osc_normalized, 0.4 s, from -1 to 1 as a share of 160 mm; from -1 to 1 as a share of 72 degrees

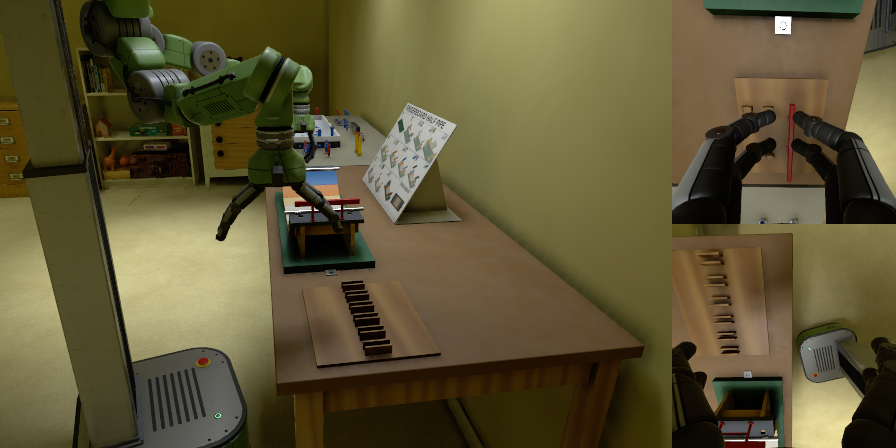R 241 -496 942, 0 -2 -100, -97 25 -1, 126, tips 19 -96 131, 18 96 132, -18 96 133, -18 -96 132. L 552 266 869, -1 0 -100, -97 26 1, 18, tips 18 17 147, 18 -17 147, -18 -17 147, -18 17 146. Base. Camera 29 -1212 1259, 37 85 -37, 92 -40 0

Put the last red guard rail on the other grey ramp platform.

[-0.001, 0.000, 0.000, 0.000, 0.000, 0.000, -1.00, 0.000, 0.000, 0.000, 0.000, 0.000, 0.000, 0.000, 0.000, 0.000, 0.000, 0.000, 0.000, 0.006, -0.003, -0.002, -0.003, -0.006, 0.001, 0.71, 0.000, 0.000, 0.000, 0.000, 0.000, 0.000, 0.000, 0.000, 0.000, 0.000, 0.000, 0.000, 0.001, 0.282, 0.000]
